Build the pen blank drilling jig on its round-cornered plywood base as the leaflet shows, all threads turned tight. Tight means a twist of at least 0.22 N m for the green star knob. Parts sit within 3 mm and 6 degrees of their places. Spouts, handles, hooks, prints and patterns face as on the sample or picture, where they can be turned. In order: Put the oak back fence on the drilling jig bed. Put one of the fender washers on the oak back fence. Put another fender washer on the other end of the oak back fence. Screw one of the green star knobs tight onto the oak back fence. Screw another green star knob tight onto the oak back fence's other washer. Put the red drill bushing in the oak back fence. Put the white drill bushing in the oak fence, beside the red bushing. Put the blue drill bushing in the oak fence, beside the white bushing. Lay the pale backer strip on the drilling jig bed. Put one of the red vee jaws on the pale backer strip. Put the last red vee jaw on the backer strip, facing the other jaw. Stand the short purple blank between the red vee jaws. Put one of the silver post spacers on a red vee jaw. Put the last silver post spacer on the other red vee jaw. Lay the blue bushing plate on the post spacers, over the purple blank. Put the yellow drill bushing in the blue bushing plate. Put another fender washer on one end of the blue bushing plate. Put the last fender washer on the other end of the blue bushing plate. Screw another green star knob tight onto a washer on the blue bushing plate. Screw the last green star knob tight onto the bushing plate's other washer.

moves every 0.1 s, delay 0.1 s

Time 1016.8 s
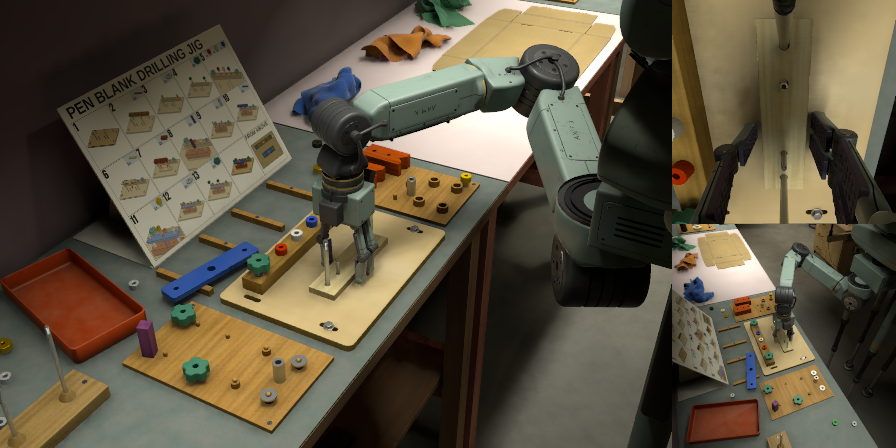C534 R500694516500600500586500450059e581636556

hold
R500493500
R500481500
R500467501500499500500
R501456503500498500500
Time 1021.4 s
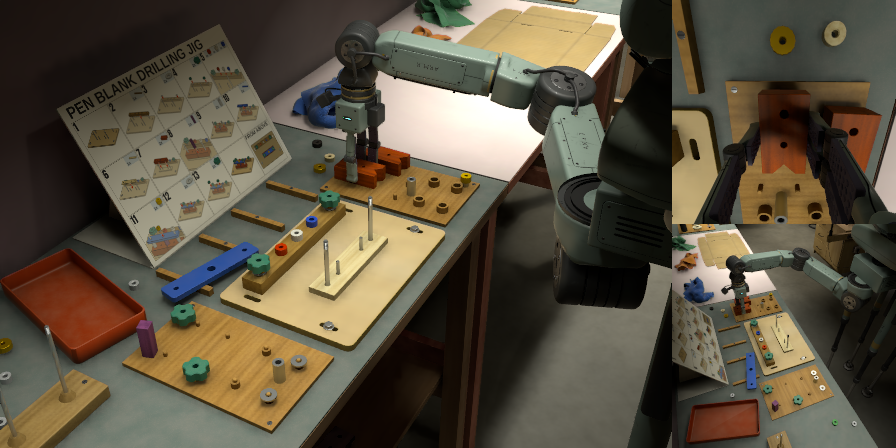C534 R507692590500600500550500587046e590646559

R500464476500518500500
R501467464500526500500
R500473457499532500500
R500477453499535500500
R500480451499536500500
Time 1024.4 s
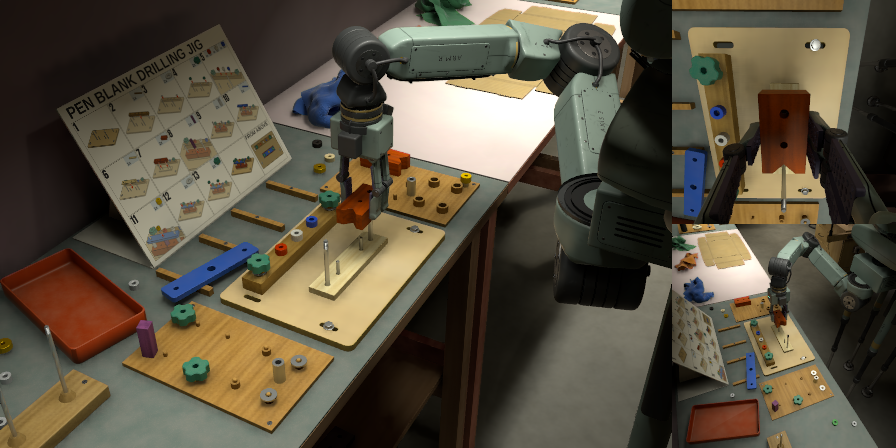C534 R508673529500600500587500450046e594626552

R500524500
R500522500
R501520500
R500517500
R500515500
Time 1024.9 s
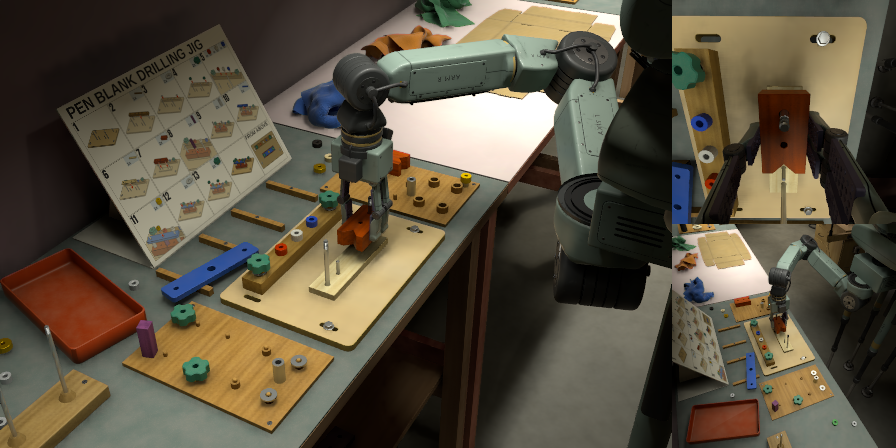C534 R508684529500600500587500450046e594631554

R500513500e499508503
Re499507502
R500502500
hold
hold
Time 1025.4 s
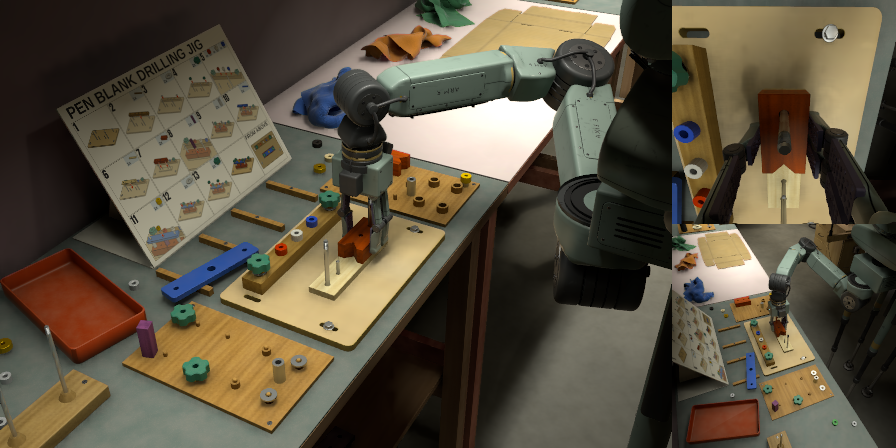C534 R508689529500600500587500450046e594634555

R500500500500500500513
hold
hold
hold
hold
hold
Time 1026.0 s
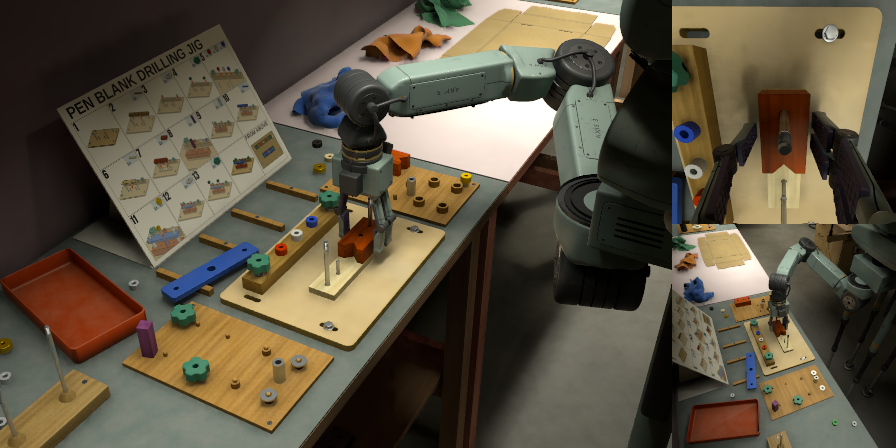C534 R508689529500600500587500450059e594634555

R500494500
R500482500
R501468502500499500500
R501455505500497500500
R503454515500491499500
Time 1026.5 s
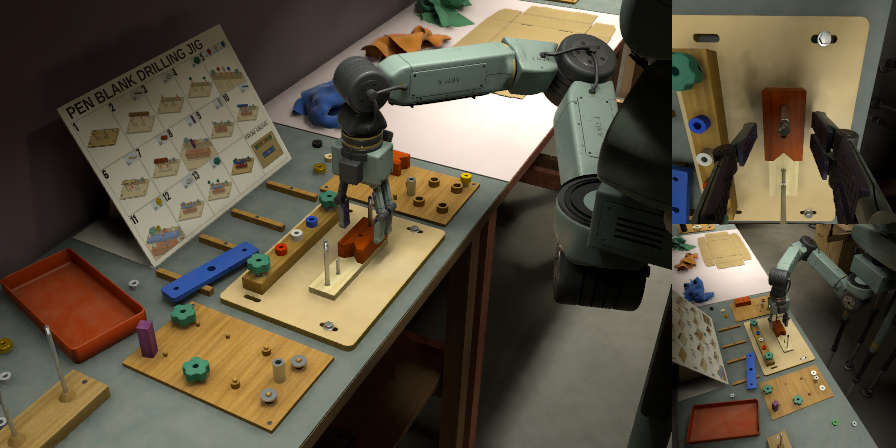C534 R508682529499600500587501451059e594630554

R505462530500482499500
R507478544500474500500
R509495552500470500500
R509507555500468500500e509515505
R509512555500467500500e508513504
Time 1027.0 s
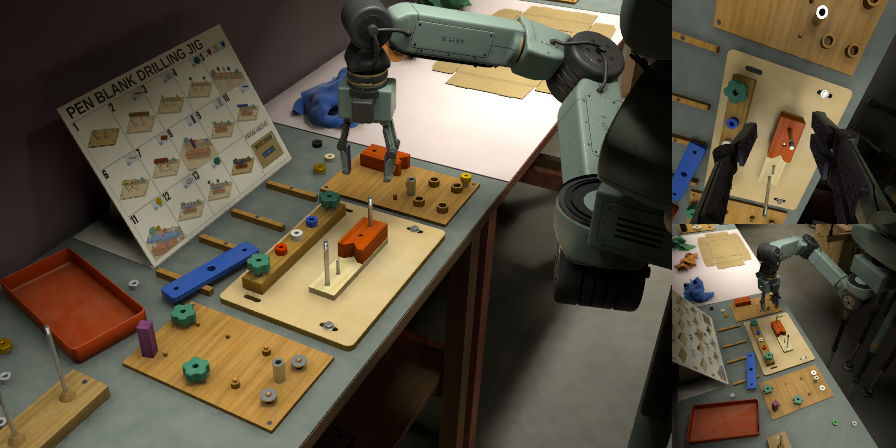C534 R511666547500600500599500485059e597631554

R510513556501467500500e507508502
R510513556501467500500e505505501
R509513556501467500500e501506502
R509513556501466500500e498503501
R509514554501468500500e495504502
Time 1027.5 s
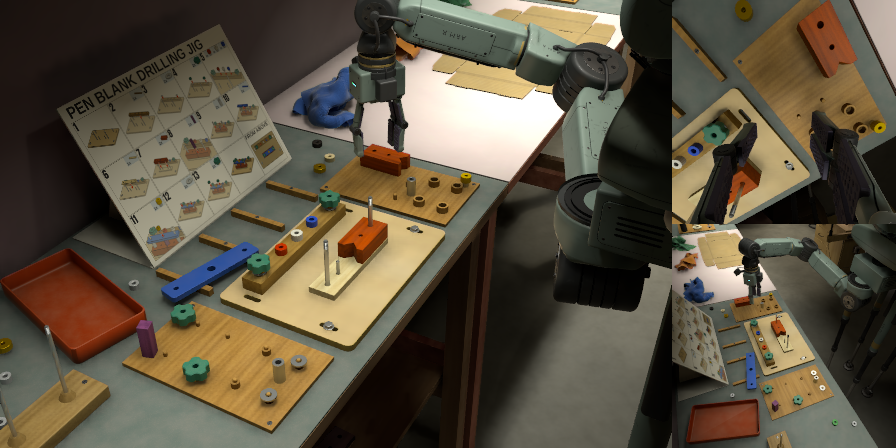C534 R515672576500600499590500545059e599636555

R509515553501469500500
R508518546501473500500
R505519531501481500500
R503515518501489500500
hold
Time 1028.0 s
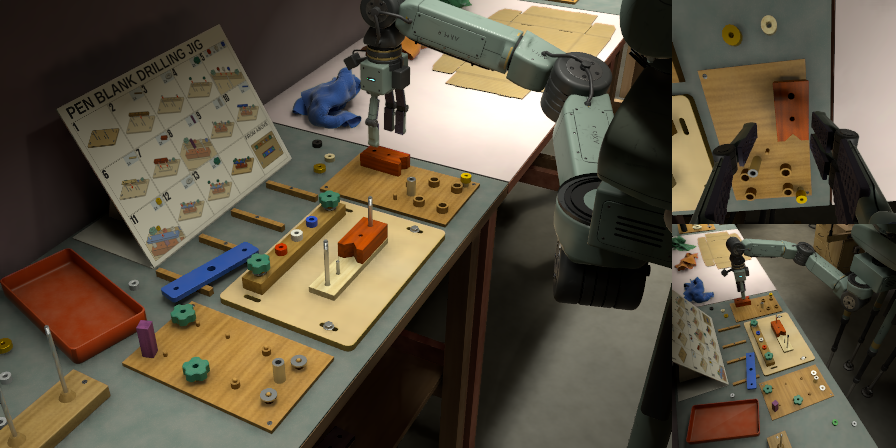C534 R519679601500600499557501582059e595641557

hold
R500500500
hold
R500505500
R500513500
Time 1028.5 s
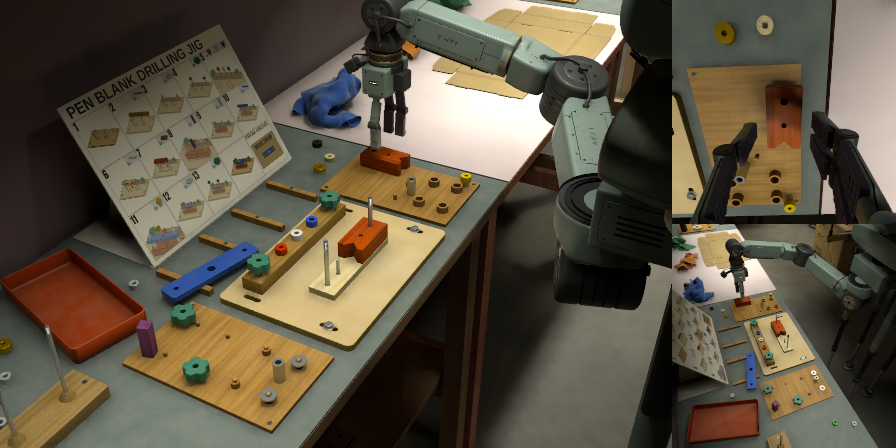C534 R519681603500600500554500584059e595642558

R500519500
R500522500
R500521500
R500515500
R500509500
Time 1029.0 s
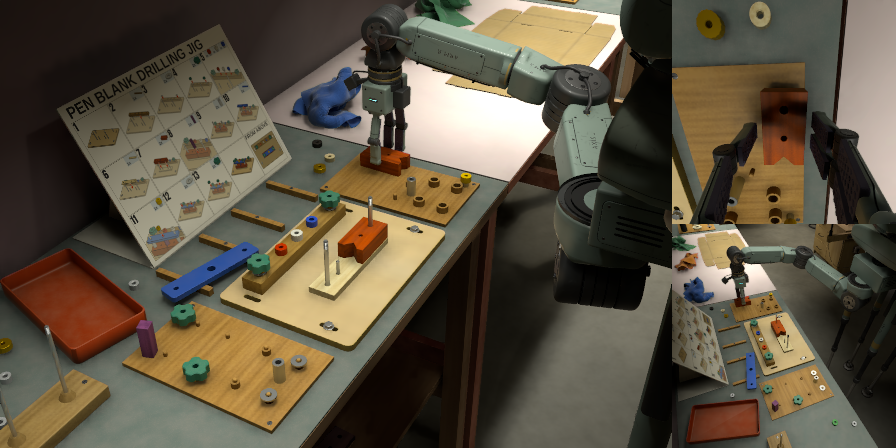C534 R519691603500600500554500584059e596646559

hold
hold
hold
R500500500501500500460
R500500500501500500460
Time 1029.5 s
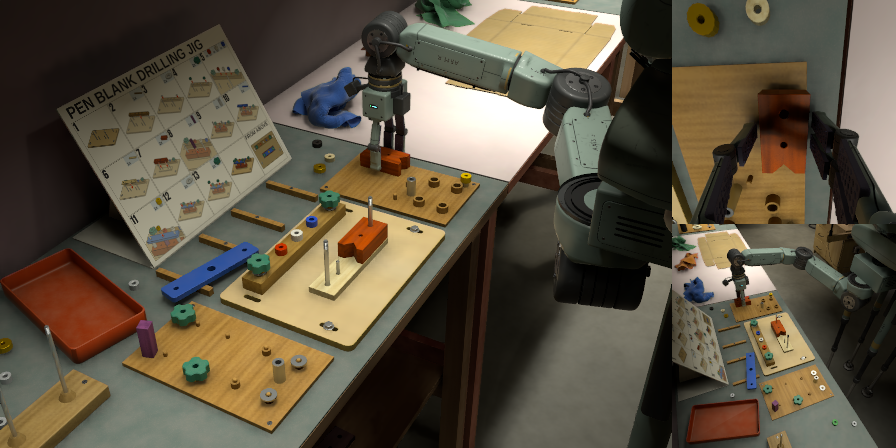C534 R519693603500600500554500584059e597647559

R500500500500500500460
R500500500500500500460
R500500500500500500460
R500500500500500500490
R500500500500500500490
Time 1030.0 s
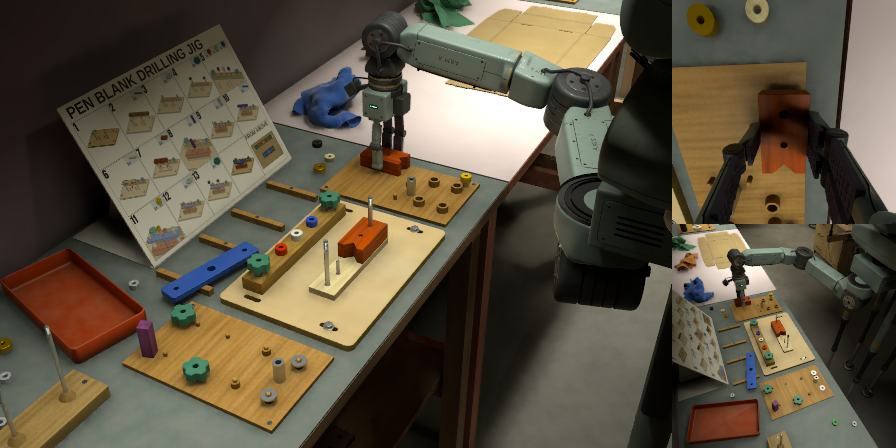C534 R519693603500600500554500584046e597647559

R500500500500500500490
R500494499
R500485499
R498474494500497500500
R495465484500491500500
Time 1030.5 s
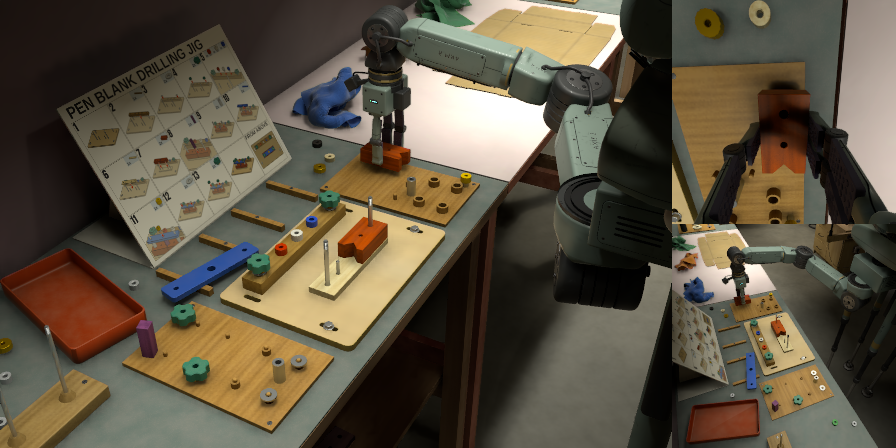C534 R519689602500600500553500585046e597646558

R493465472500486500500
R490472460500481500500
R489480454499477500500
R487485451499475500500e503483494
R487488450499475500500e501482494
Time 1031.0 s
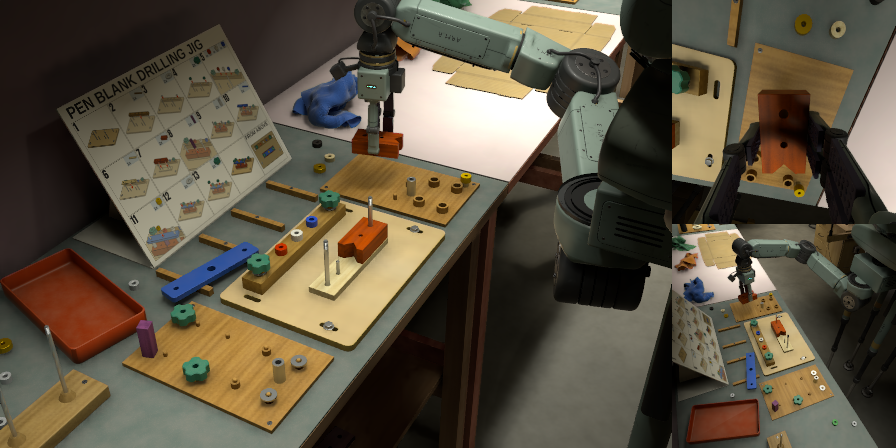C534 R515674583500600501523499597046e597638556

R488489449499475500500
R487489451499475500500
R487488449499475500500
R487488449499475500500
R487488449499475500500
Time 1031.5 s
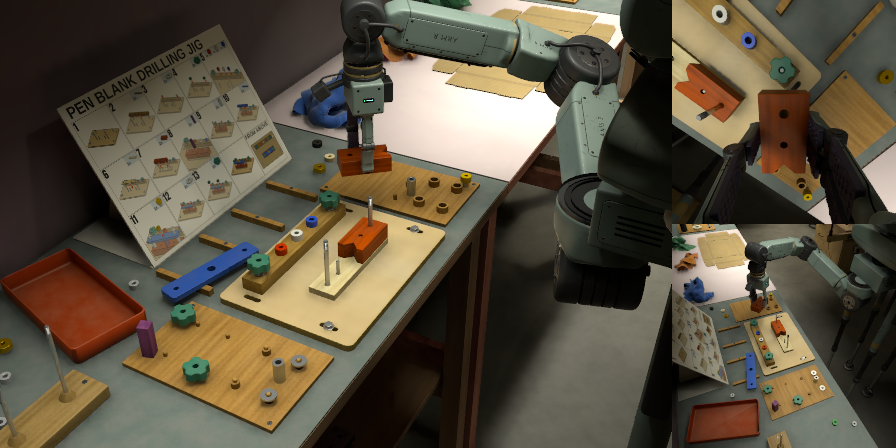C534 R508668556500600501476499597046e596632555

R487488450499475500500
R487488450499475500500
R487489451499476500500
R486489451500475500500
R487493451500476500500
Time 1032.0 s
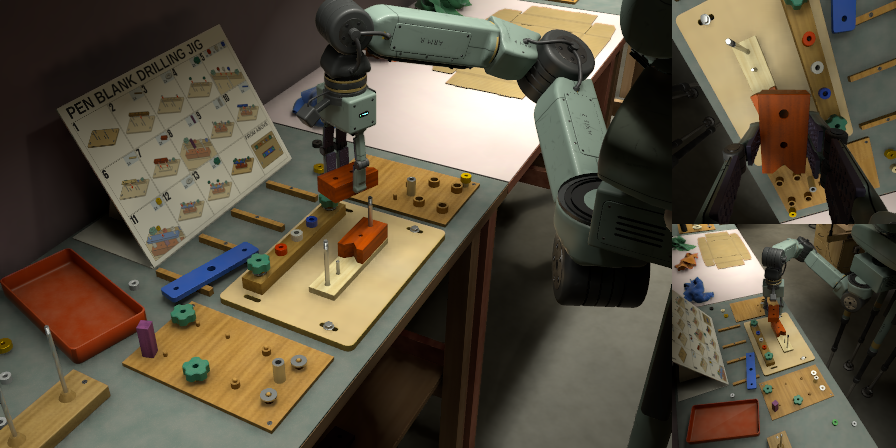C534 R501661528500600500435500576046e585629554

R487499451499476500500
R491508462499481500500
R495515479499489500500
R498515491
R499508498500499500500
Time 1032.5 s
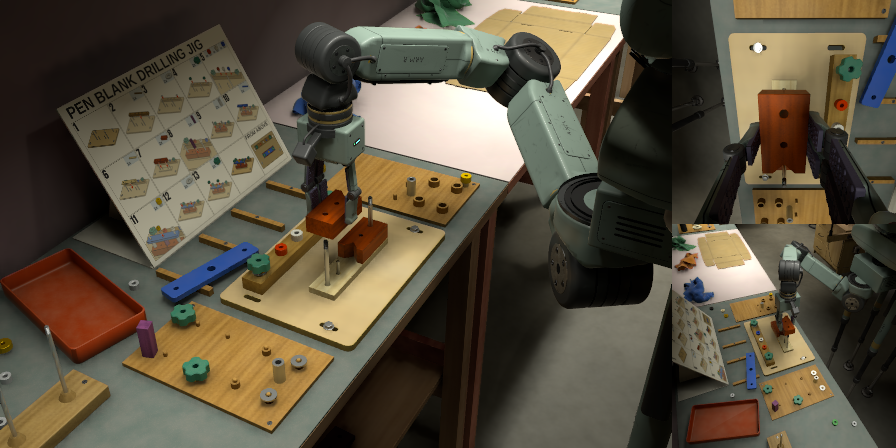C534 R497664509500600500413500550046e571630553

hold
hold
hold
R500503500
R500507500
R499509500
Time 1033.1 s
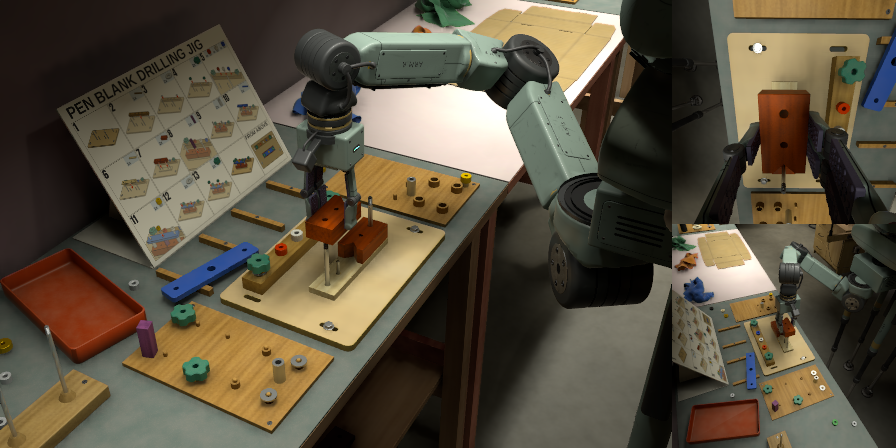C534 R496666509500600500413500550046e571631553

R499508501
R500507500
R501507500
R500507500
R500507500
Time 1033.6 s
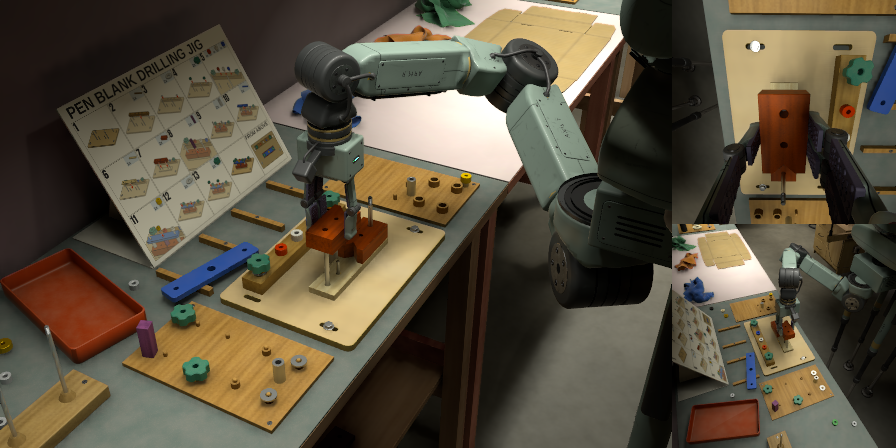C534 R496671509500600500413500550046e571633554

R500505500
hold
hold
hold
R500509500
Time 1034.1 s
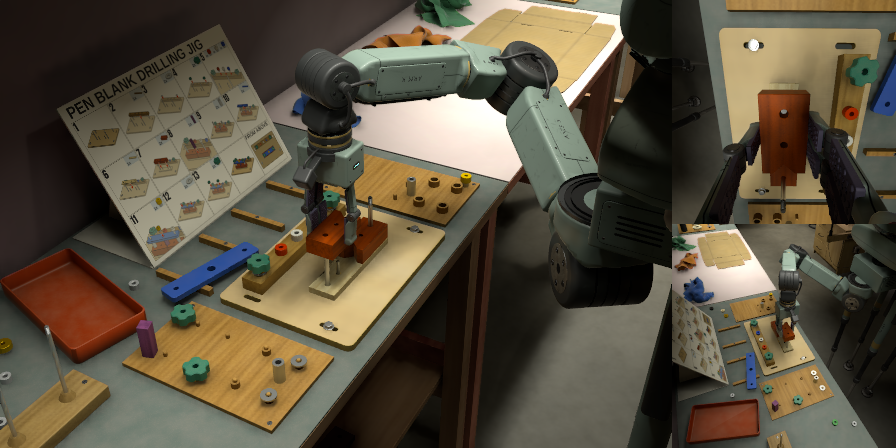C534 R496673509500600500413500550046e571634554

R500519500
R500523500
R500523500
R500520500
R500517500
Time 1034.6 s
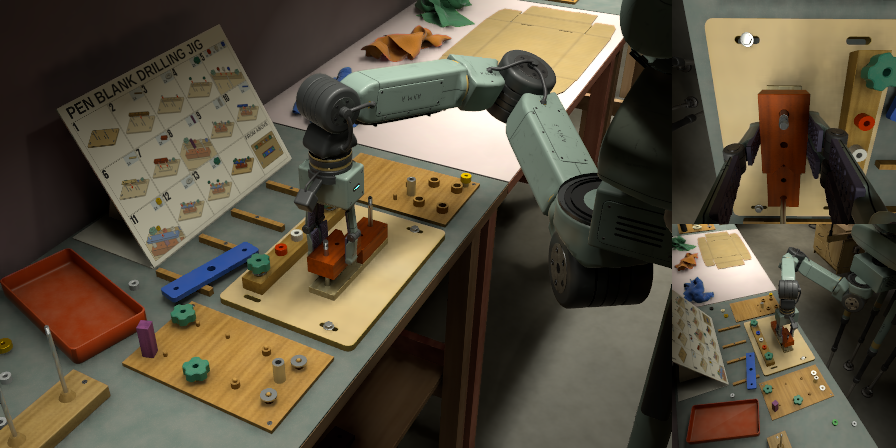C534 R496683509500600500413500550046e571638556

R501515500
R500513500
R500508500
hold
hold
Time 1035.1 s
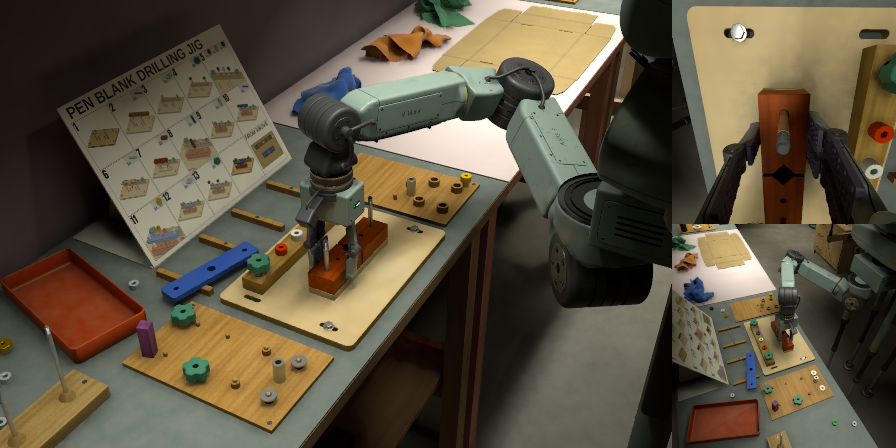C534 R496689509500600500413500550046e572642557

hold
R500500500499501500511
hold
R500500500500500500500
hold
hold
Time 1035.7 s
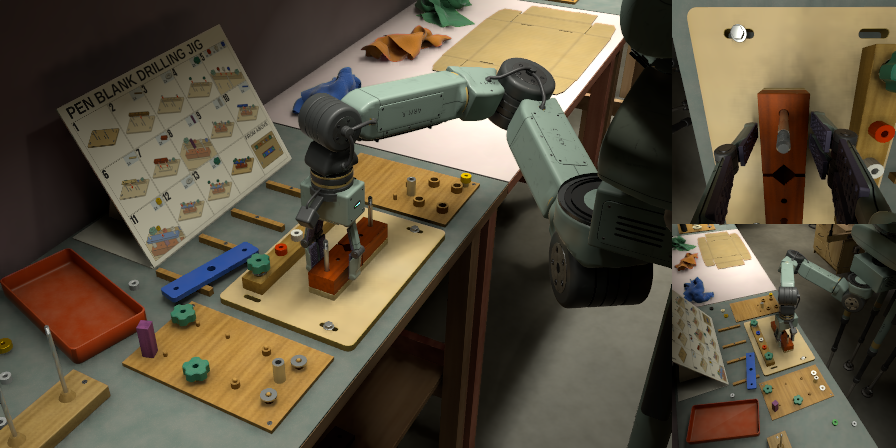C534 R496689509500600500413500550057e572642557

hold
R500493500
R500482500
R498468499
R493456497500499500500
R483454491500497500500
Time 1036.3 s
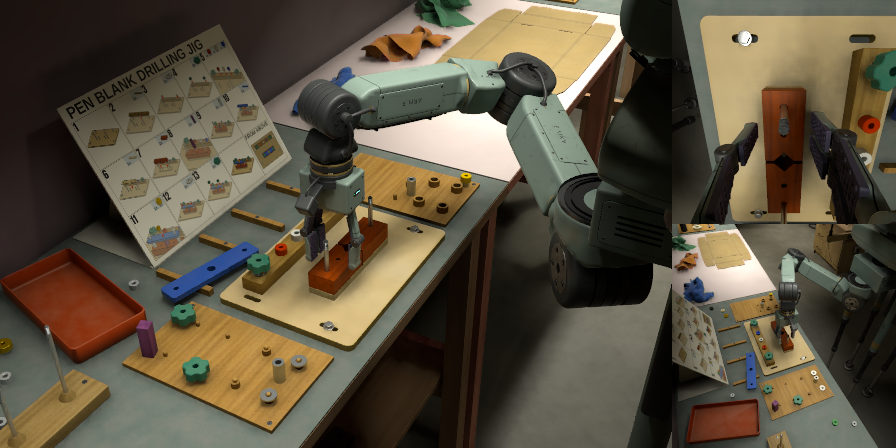C534 R496682509500600500413500550057e571638556

R471462483500494500500
R460476476500492500500
R454491473500492500500
R450500472500491500500
R449504471500491500500
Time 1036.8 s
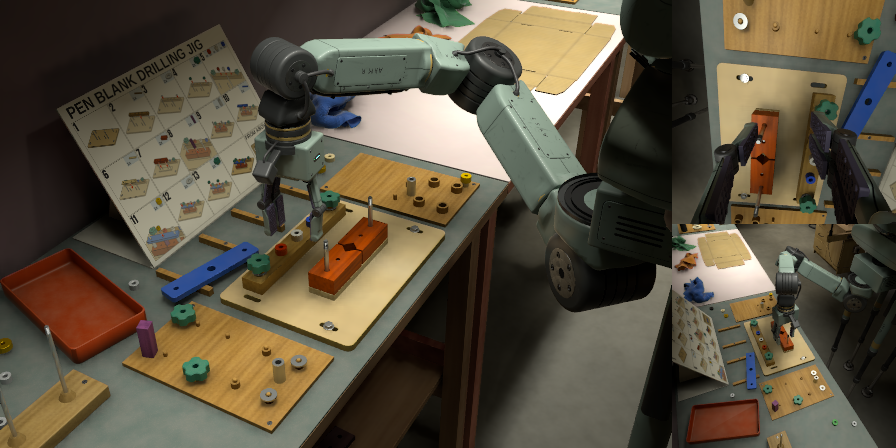C534 R480665499500600499409500541057e553629547

R450505471500491501500
R450505472501491501500
R450505472501491501500
R451505472500491501500
R450507472500491501500
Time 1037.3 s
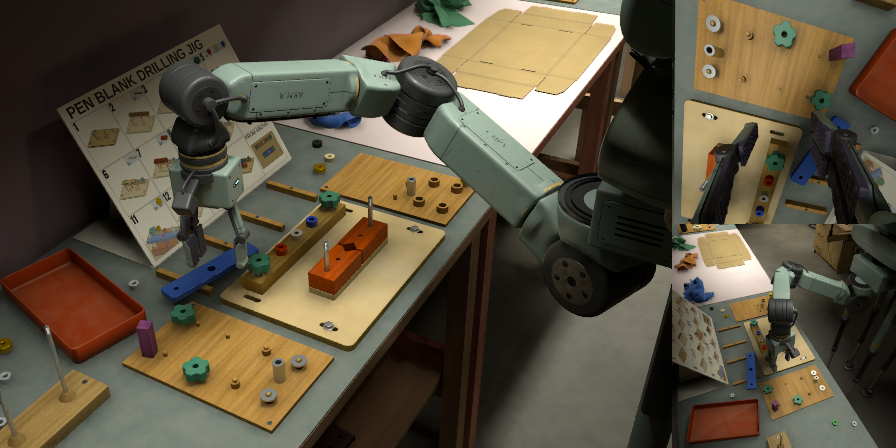C534 R453666483501600500403501525057e527630529

R451509472500491501500
R460511477500492502500
R471514484501494502500
R482513491
hold
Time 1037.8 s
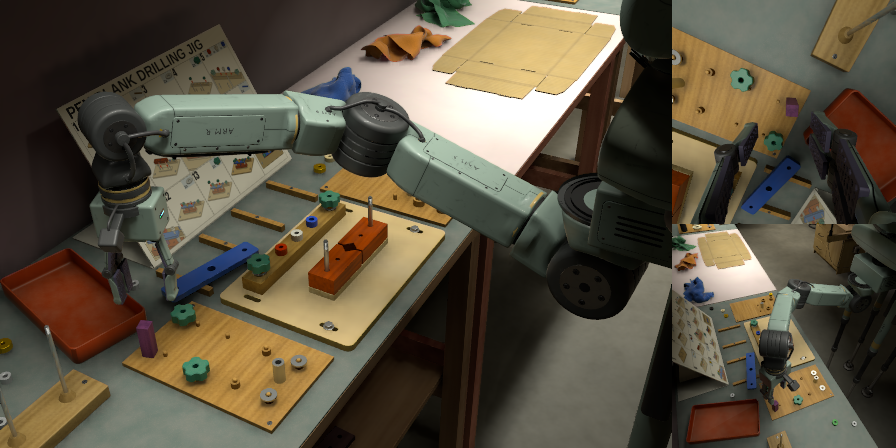C534 R431671470501600499401501510057e510634507

hold
hold
hold
R500511500500504500473
R500521500500508500500
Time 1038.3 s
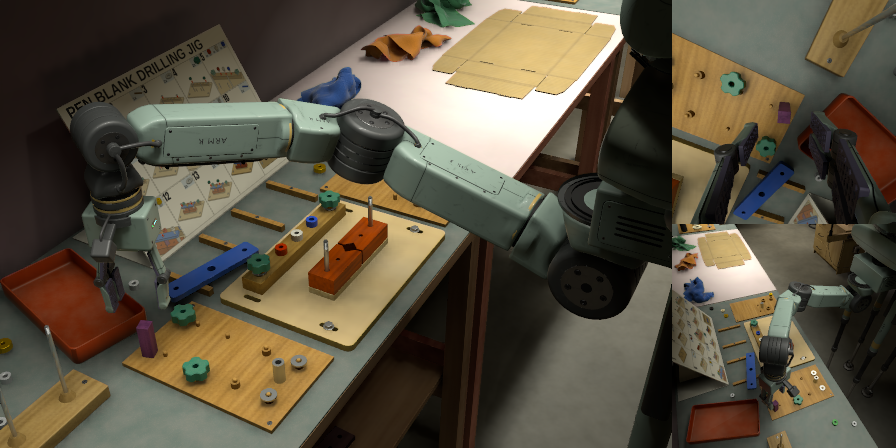C534 R429673469500600500400500509057e509634506

R500528500500507500500
R500527500
R500522500
R500516500
R500507500
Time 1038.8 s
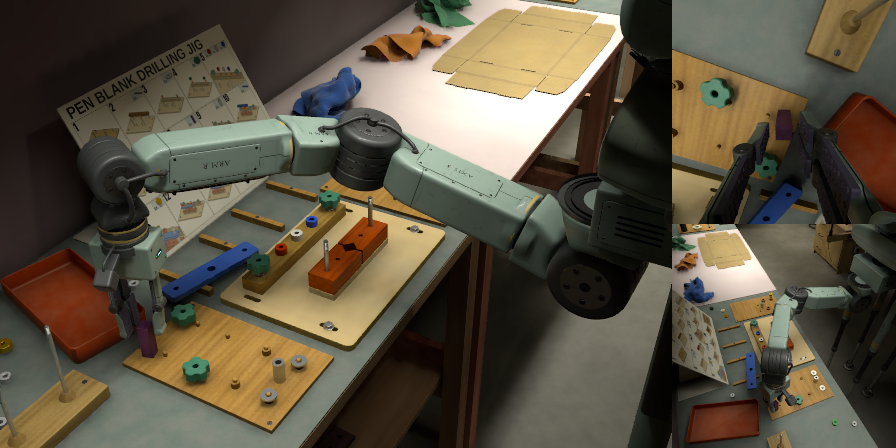C534 R429685469500600500402500518030e508640510

hold
hold
R500500500499500500470
hold
R500500500500500500500
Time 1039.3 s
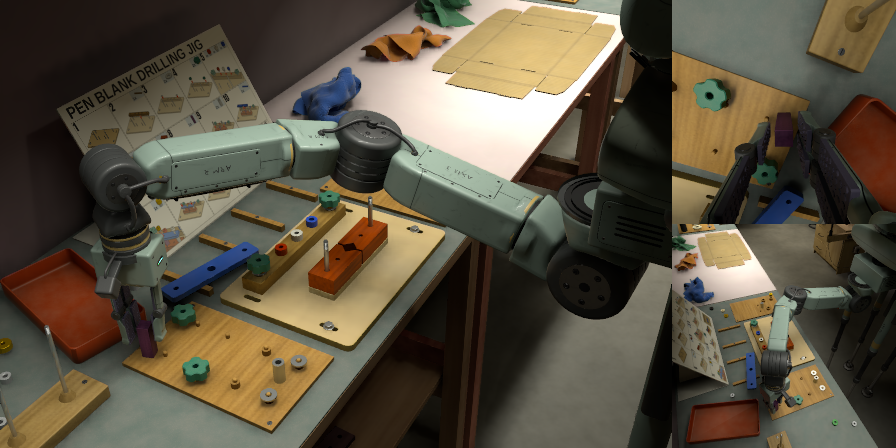C534 R429687469500600499402500518028e509641510

hold
hold
hold
hold
hold
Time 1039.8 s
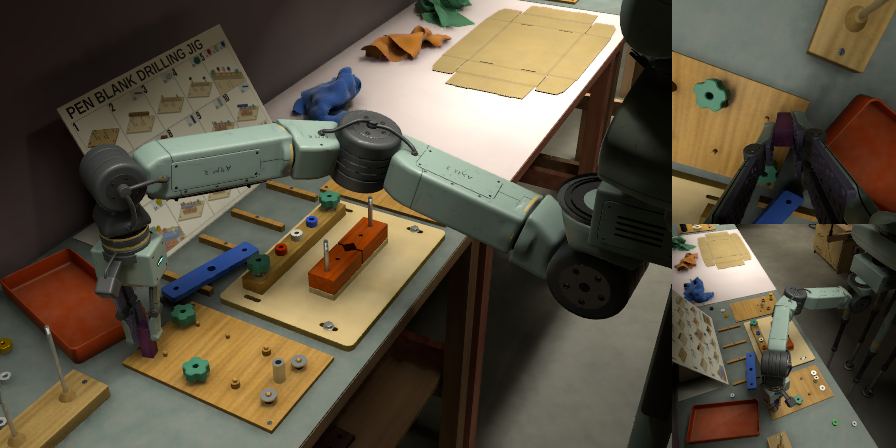C534 R429687469500600500402500518017e509641510

R500498500
R501489500
R504479502500499500500
R516472511500497500500
R529471520500495500500
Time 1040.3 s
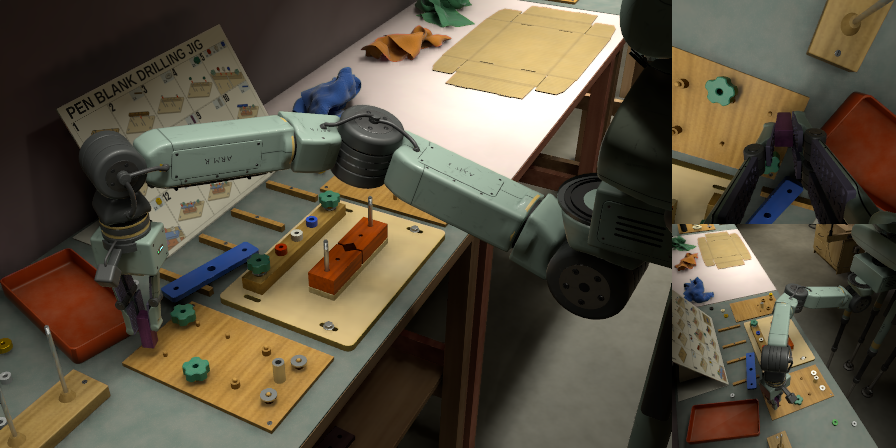C534 R431681470500600500401500517017e509639510

R539474527500494500500
R544480529500493499500
R546485531500492499500
R547487532500491499500
R546487530499492498500
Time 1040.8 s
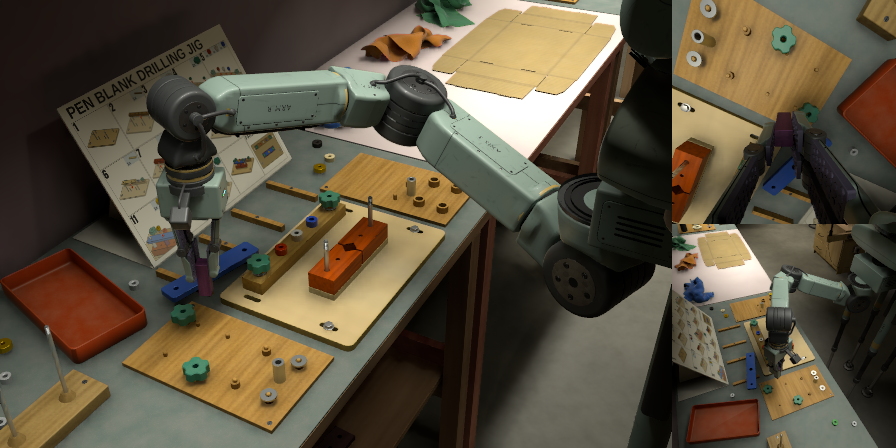C534 R453670485499600500400499504017e525632529

R545487530500492498500
R545487531500492499500
R546487531500492499500
R546487531500492499500
R546487531500492499500e551492517
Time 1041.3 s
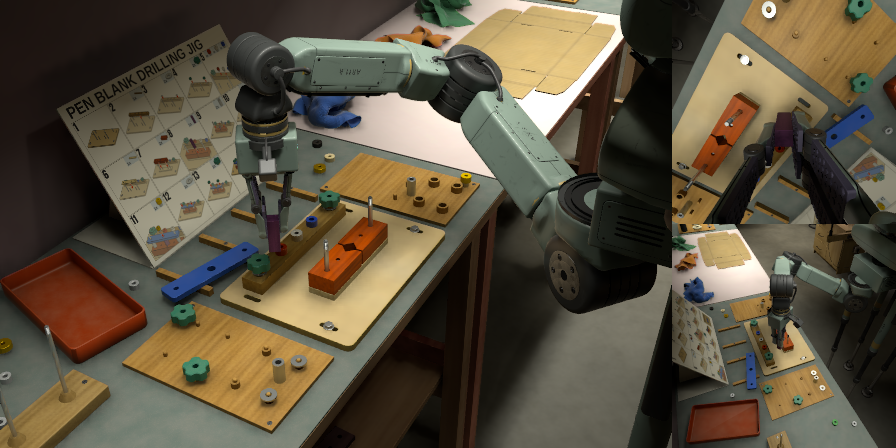C534 R477662502499600500401499489017e548631545

R547491531500492499500e553493514
R545498530500492499500e550502513
R537516525499493499500e548505511
R529532519500495499500e540509509
R517535511500497499500e524514508
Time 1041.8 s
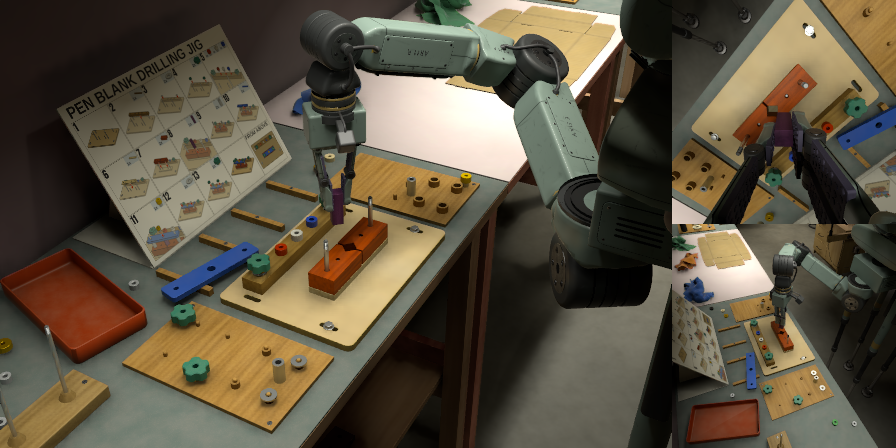C534 R499664517499600500403499476017e575631554

R506528504
R501515501
hold
hold
hold
R500504500
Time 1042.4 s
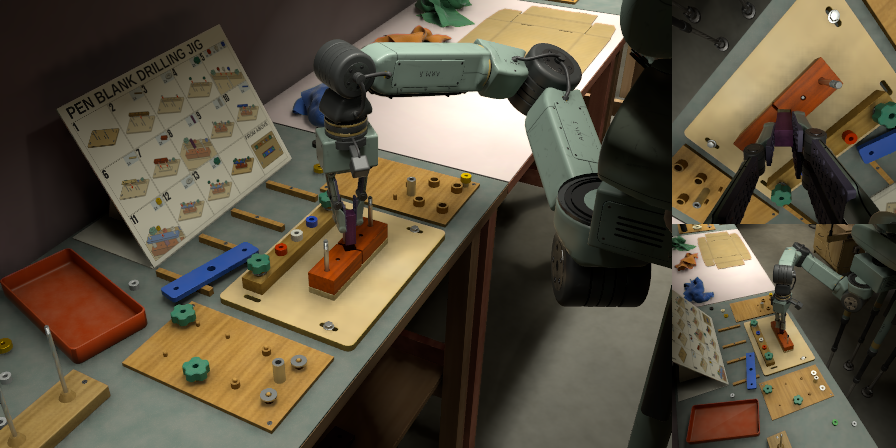C534 R502674519500600500403500474017e581636556

R500508499
R500509499
R500507500
hold
hold
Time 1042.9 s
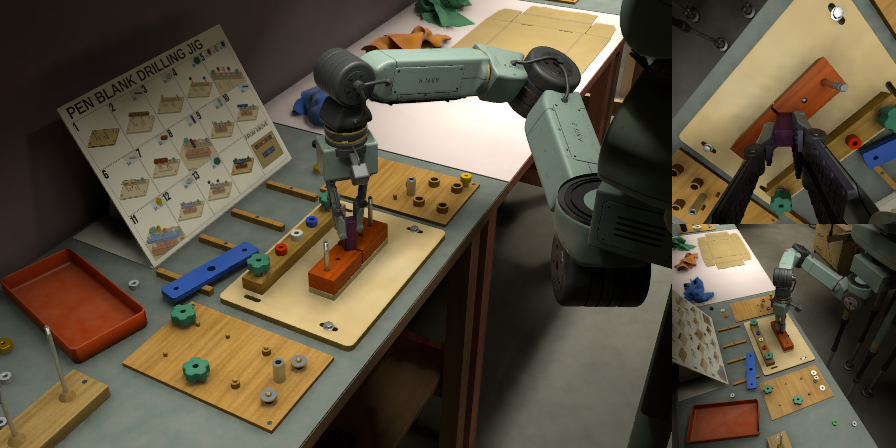C534 R502677519500600500403500474017e581637557

hold
R500507500
R500514500
R500515500
R500511500
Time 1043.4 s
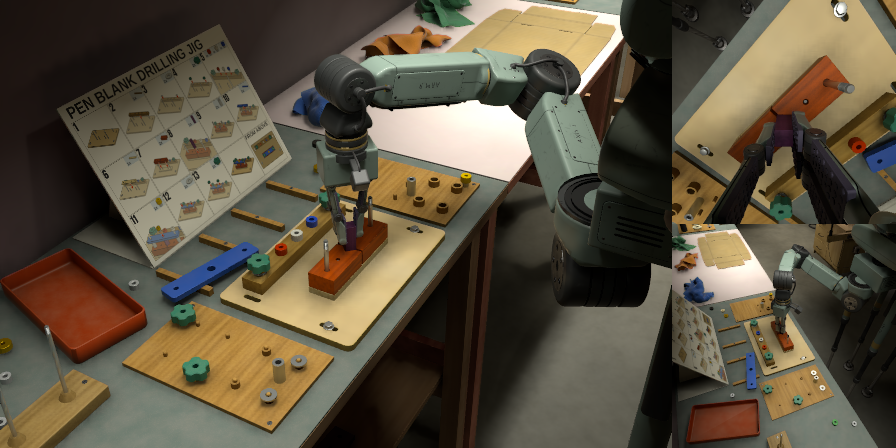C534 R502680519500600500403500474017e581639557

R500506500
hold
hold
R500500500500500500512
hold
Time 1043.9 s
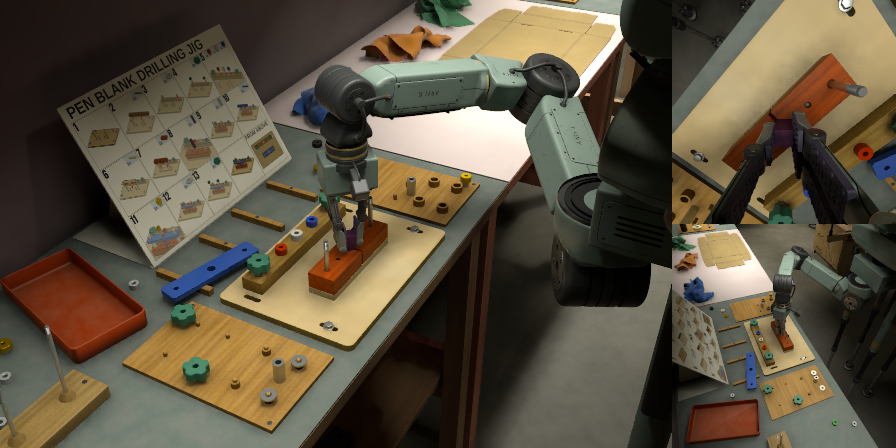C534 R502683519500600500403500474017e582640558

hold
hold
R500498500
R500489500
R499479499
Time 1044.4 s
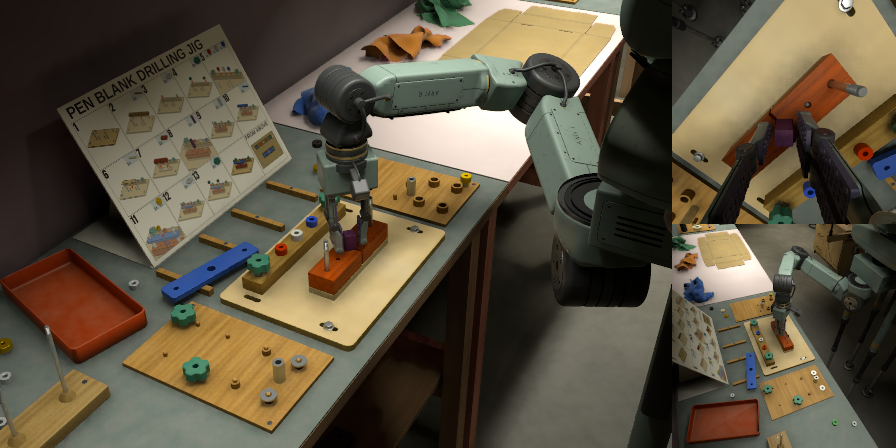C534 R502683519500600500403500474029e582640558

R497468493
R495461486500501500500
R490466474500502500500
R485478463500503500500
R482492456500504500500
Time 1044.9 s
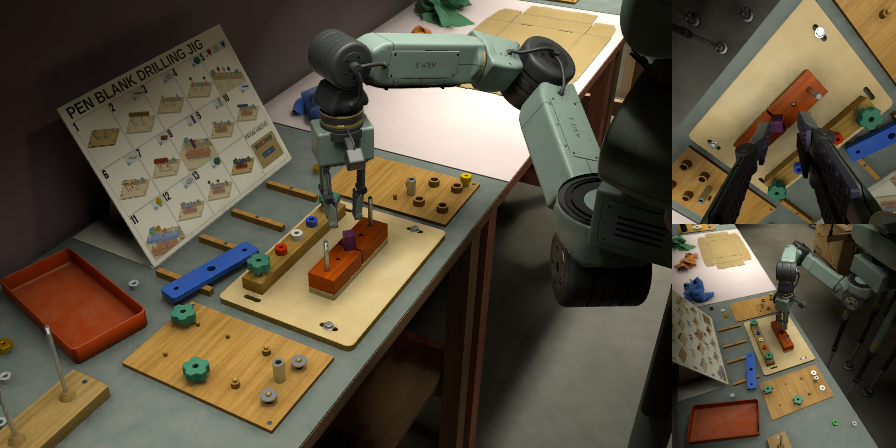C534 R500667513500600500403500475029e576631554

R481501453500504500500
R482507453500504500500
R481508452500504500500e458500486
R481508452499504500500e456504484
R481508453499504500500e459501481
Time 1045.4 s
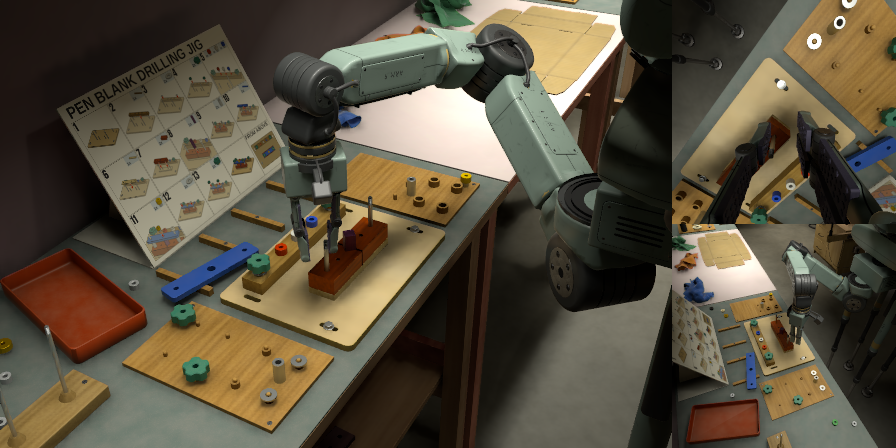C534 R490667488500600501402500482029e556624546

R481508453500504501500e456507480
R482510455500503501500e458509479
R483516458499503500500
R486519463499503500500
R490521475500502501500
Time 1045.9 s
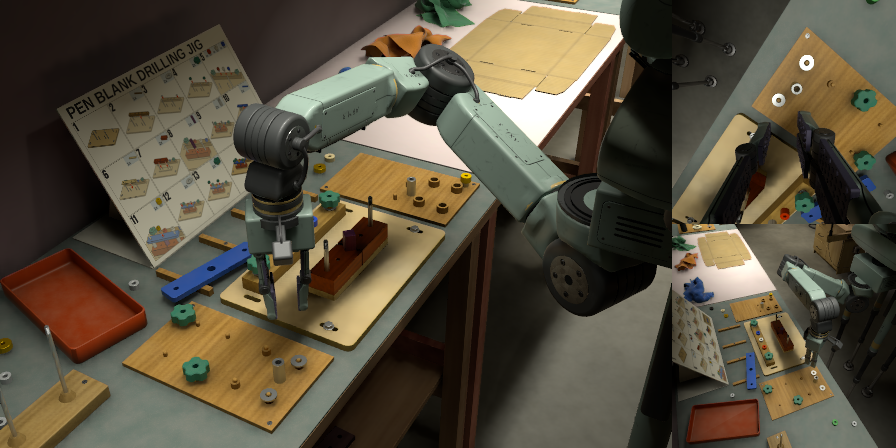C534 R480672463501600500401501489029e534627534

R495520487500501501500
R498512496
hold
hold
R500508500
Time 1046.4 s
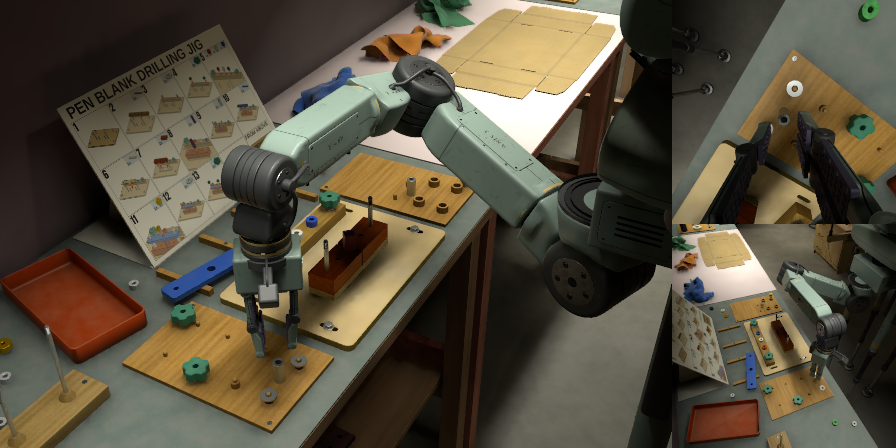C534 R478680455500600500400500491029e528628530

R500517500
R500523500
R500522500
R501518500
R500512500
